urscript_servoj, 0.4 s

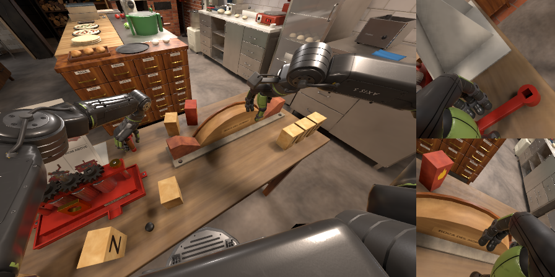R joints 123 70 -107 126 -104 74 -121, 440 -266 1007, 0 0 -100, 100 0 0, 38, tips 15 20 125, 24 73 125, 7 73 125, -10 40 66, -22 39 59. L joints 92 13 -118 53 88 -100 146, 574 230 822, 0 -1 -100, 31 -95 1, 32, tips 15 -24 124, 21 -70 125, 4 -70 125, -13 -71 122, -27 -73 109. Torso joints 352. Base. Camera 98 -19 1318, 64 -15 -76, -23 -97 0
servoj([2.1427, 1.2134, -1.8754, 2.1982, -1.8196, 1.2847, -2.1193]) # right
rq_move(155) # right
set_thumb([0.015, 0.020, 0.125]) # right
set_index([0.024, 0.073, 0.125]) # right
set_middle([0.007, 0.073, 0.125]) # right
set_ring([-0.010, 0.040, 0.066]) # right
set_little([-0.022, 0.039, 0.059]) # right
servoj([1.6111, 0.2304, -2.0592, 0.9253, 1.5375, -1.7444, 2.5460]) # left
rq_move(171) # left
set_thumb([0.015, -0.024, 0.124]) # left
set_index([0.021, -0.070, 0.125]) # left
set_middle([0.004, -0.070, 0.125]) # left
set_ring([-0.013, -0.071, 0.122]) # left
set_little([-0.027, -0.073, 0.109]) # left
set_torso([0.352])
set_base([0.000, 0.000, 0.0000])

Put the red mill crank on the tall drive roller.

servoj([2.1418, 1.2117, -1.8757, 2.1961, -1.8196, 1.2840, -2.1196]) # right
set_thumb([0.015, 0.020, 0.124]) # right
set_middle([0.006, 0.072, 0.124]) # right
set_little([-0.021, 0.039, 0.060]) # right
servoj([1.5904, 0.2236, -2.0596, 0.9076, 1.5289, -1.7319, 2.5445]) # left
set_thumb([0.015, -0.023, 0.124]) # left
set_base([0.000, 0.000, 0.0003])
